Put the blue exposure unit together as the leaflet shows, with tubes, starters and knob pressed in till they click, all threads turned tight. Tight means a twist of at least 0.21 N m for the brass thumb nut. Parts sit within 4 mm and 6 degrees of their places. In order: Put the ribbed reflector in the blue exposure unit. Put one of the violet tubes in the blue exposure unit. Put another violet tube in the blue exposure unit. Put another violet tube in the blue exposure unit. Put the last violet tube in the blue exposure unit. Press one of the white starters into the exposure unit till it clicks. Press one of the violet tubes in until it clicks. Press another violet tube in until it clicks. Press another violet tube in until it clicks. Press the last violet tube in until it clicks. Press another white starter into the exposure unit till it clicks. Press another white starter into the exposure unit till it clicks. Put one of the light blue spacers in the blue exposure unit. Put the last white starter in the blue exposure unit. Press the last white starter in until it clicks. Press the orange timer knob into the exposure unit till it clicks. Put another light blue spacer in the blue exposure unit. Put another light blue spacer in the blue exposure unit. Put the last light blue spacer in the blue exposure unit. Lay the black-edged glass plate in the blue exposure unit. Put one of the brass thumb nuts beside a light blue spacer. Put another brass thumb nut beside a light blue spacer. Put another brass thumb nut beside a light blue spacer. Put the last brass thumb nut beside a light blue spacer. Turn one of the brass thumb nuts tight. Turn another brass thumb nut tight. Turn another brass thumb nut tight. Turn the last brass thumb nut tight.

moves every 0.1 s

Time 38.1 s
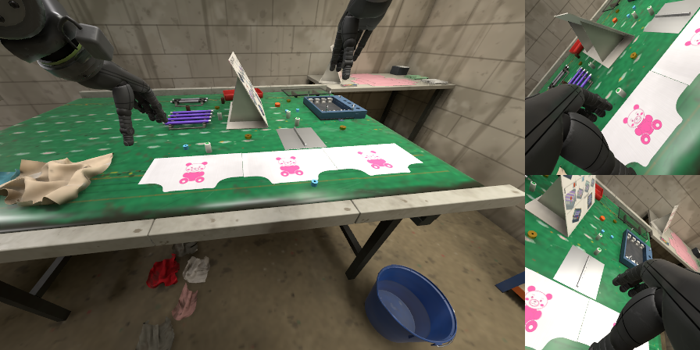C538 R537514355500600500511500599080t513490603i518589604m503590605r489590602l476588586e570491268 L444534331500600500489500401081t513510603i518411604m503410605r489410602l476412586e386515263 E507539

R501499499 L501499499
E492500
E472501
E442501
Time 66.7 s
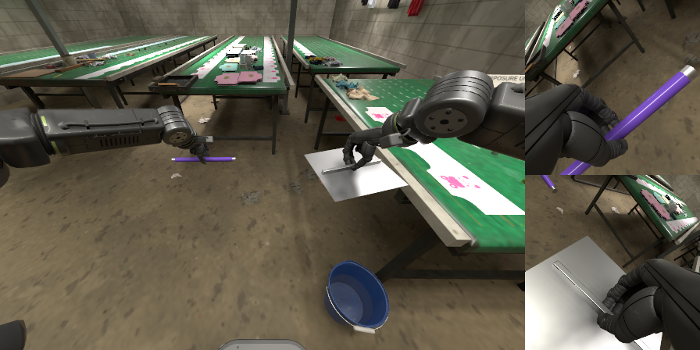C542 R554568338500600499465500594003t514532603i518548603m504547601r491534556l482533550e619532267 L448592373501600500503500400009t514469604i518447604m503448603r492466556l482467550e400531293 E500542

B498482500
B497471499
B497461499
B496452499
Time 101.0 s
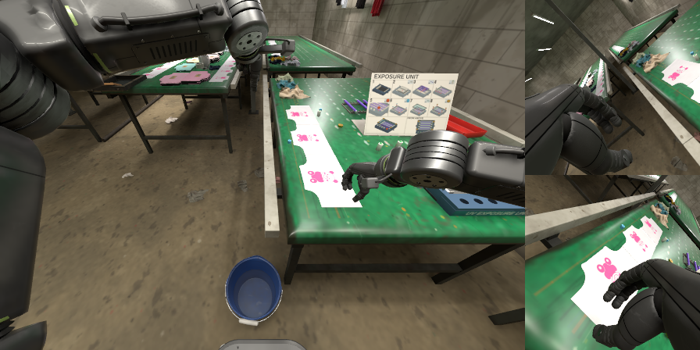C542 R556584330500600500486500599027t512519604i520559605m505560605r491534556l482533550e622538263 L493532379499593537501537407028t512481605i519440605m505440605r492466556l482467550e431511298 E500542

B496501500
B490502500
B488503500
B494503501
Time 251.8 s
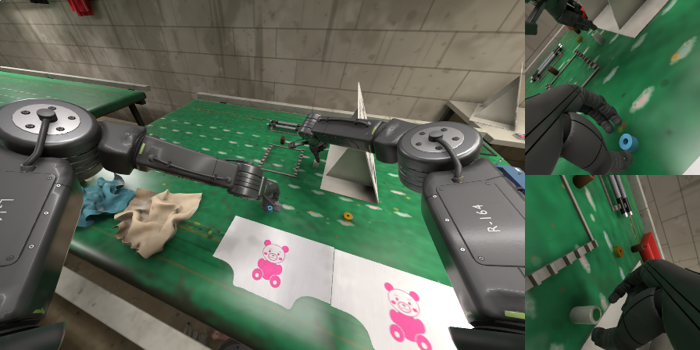C542 R553606396537593494517500599020t512516604i512562605m505537562r492534556l482533550e569544311 L504611340500600500450500413030t512482604i520439606m506440605r492467555l482467550e425534307 E500542

R500523498 L501516498
hold
hold
hold
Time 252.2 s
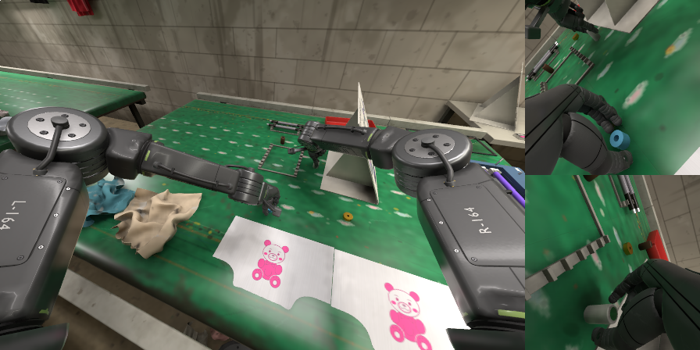C542 R553610396536593494517500599020t512516604i512562605m505537562r492534556l482533550e569547311 L504615340500600500450500413030t512482604i520439605m506440605r492467555l482467550e425537308 E500542

hold
hold
R500499500500501500500
R500499500500501499500
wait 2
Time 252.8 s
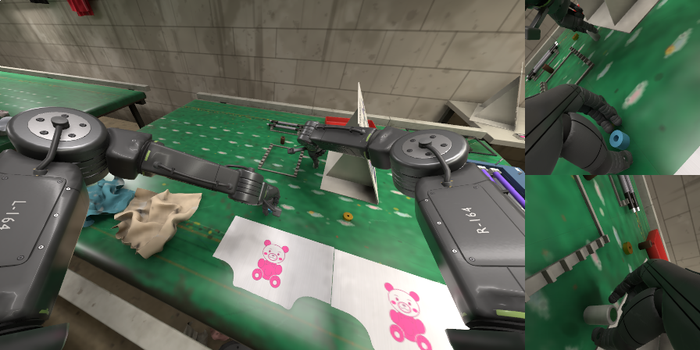C542 R553610396537593493518500598020t512516604i512562605m505537562r492534556l482533550e568547312 L505615340500600500450500413030t512482604i520439605m506440605r492467555l482467550e425537308 E500542

hold
Rt500505500i500496500 Lt500495500i500506500m500505500
hold
Li500506500m500506500
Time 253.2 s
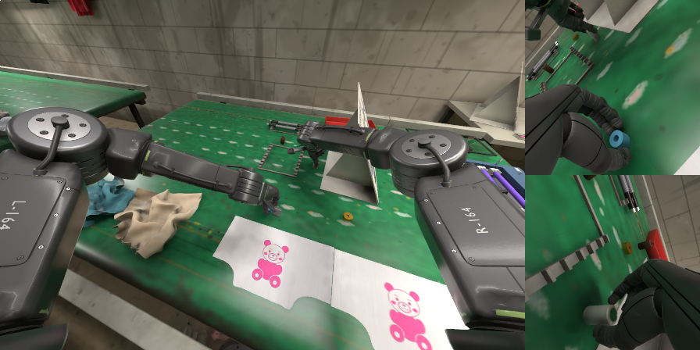C542 R553610396537593493518500598015t512520604i512560605m505536562r492534556l482533550e568547312 L505615340500600500450500413021t512478604i520444606m505444605r492467555l482467550e425537308 E500542

Rt500503500i500496500 Lt500496500i499506500m500506500
Rt500503500i500496500 Lt500496500i499506500m500506500
Ri500496500 Li500506500m500506500
Rt500503500i500496500 Lt500496500i500506500m500506500
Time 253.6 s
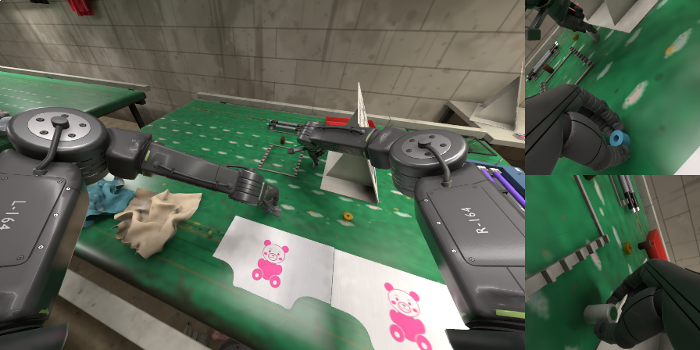C542 R553610396537593493518500598010t513523604i513556605m505536562r492534556l482533550e568547312 L505615340500600500450500413013t512476605i520450606m506450606r492467555l482467550e425537308 E500542

Rt500503500i500496500 Lt500498499i500502499m500502499
Rt500503500i500496500 Lt501491497i499503498m499503497r500499499l500500499
Ri501497499 L499500499t502485495i499505497m499505496r500500498l500500498
Rt501508497i502491497m500500498r500500498l500500498 Lt502483495i499506498m499507497r500500497l501500498
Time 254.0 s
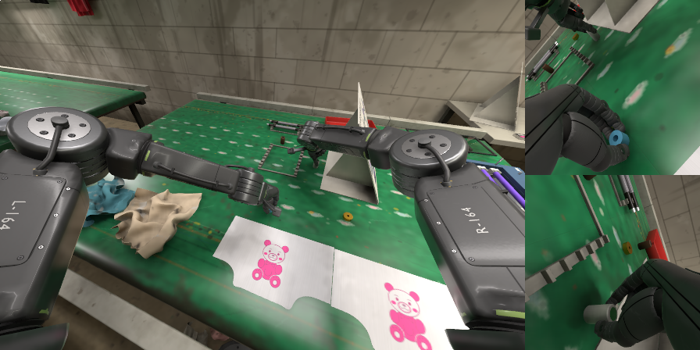C542 R553610396537593493518500598009t512524605i513554605m505536562r492534556l482533550e568547312 L504615340500600500450500413011t513474604i520451605m505450605r492466554l482467549e425537308 E500542

Rt501514495i502487495m500500497l501500498 Lt501485496i499507498l501500498
R500498498i502487496r500500497 L500498499t501487496m500507497r500500498l501500498
R500495498m500500497l501500498 L500495499i498509497r500500498
R500486499i502487496m500500497r500500498 L500485499r500500498l500500498e501488497
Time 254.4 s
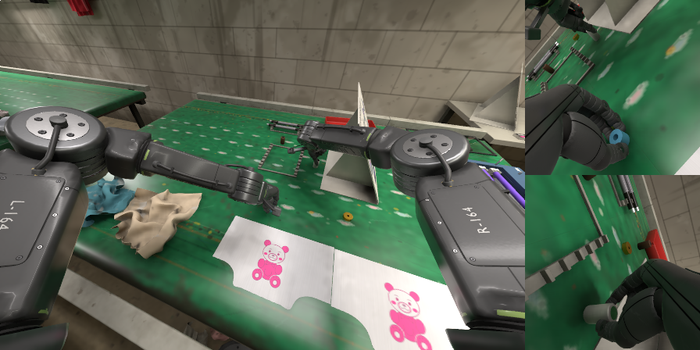C542 R553610396537593493518500598007t512525604i513553605m505537559r492534553l483533548e568547312 L504614340500600500450500413010t512473604i521451605m505450605r492467551l483467547e425537307 E500542

R500475499r500500498l500500498 L500470499e499477493
R500461499500498502500t502513497m500500497r500500498l500500498e502479497 L508455499501502500500i498507497r500500498l500500498
R501449498499495504500 L521446497501506500500
R501440498499490507500m500500497r500500498l500500498 L534450496500510500500
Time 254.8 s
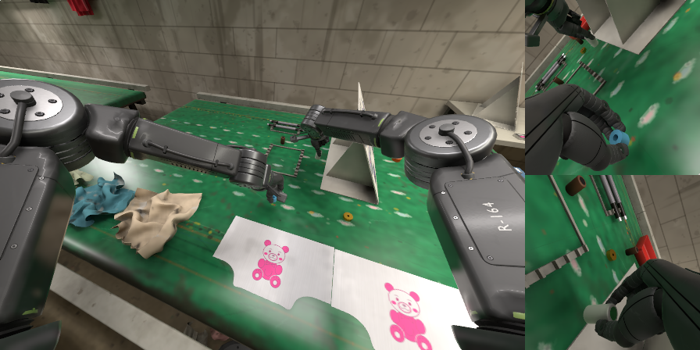C542 R553596396535594494514501599007t513525604i513553605m505537556r492533551l482533546e570541310 L509599340500600501447501415010t512473604i520451605m505451605r492467549l482467545e426528305 E500542

R502435498499485511500 L542462495500513500500r500499499l500499498
R502432499499481514500 L537477496500512500500
R502430499499479516500t501513496m500501498r500501498l500501499 L523489497
R502428498499478517500
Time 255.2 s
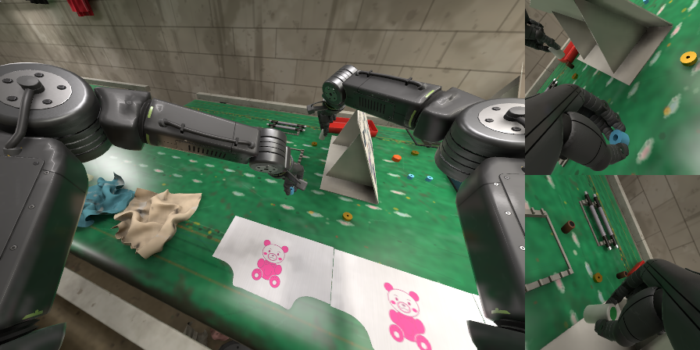C542 R553574396520598498492503600007t513525604i513553605m506537553r492534549l482533544e578533306 L519592339499600500437500422010t512473604i520451605m505451605r492466548l482466543e433524305 E500542

R501427498499478517500e501487495 L502498499r499499499l500499499
R501434498499479515500e490488500
R501445499499483512500r500501499l500501499
R500463499500488509500
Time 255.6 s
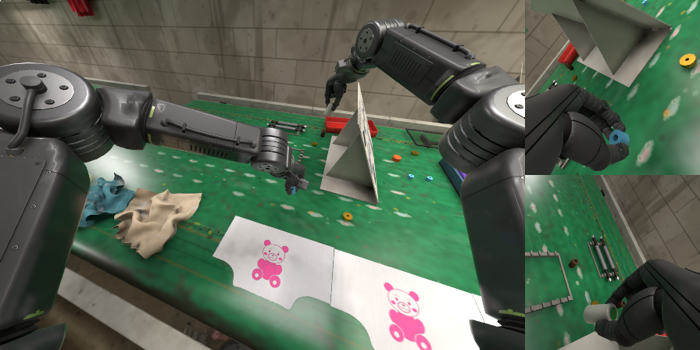C542 R554552397503600500469501595008t513525604i513553605m506538552r492535548l482534543e577529305 L520591339500600500437500423010t512473604i520451605m505451605r491465547l482465542e434524305 E500542

R500480498500493505500 Li498508497r500499499
hold
Rr499501500
hold
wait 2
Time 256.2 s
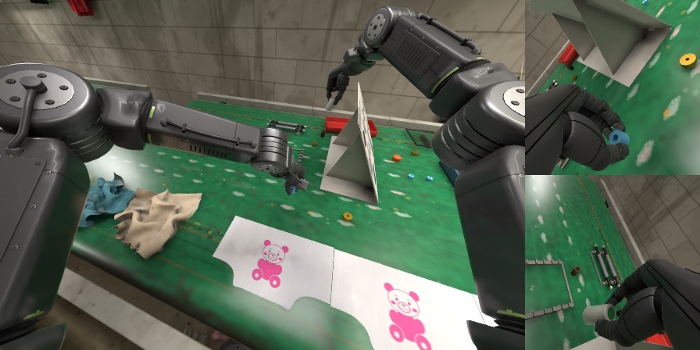C542 R554549396500600500465500594008t513525604i513553605m506538552r491536547l482535543e575528305 L520592339500600500437500423010t512473604i520451605m505451605r491464547l482465542e434524305 E500542

hold
R498499498 L498499499
Lt503486495
hold
hold
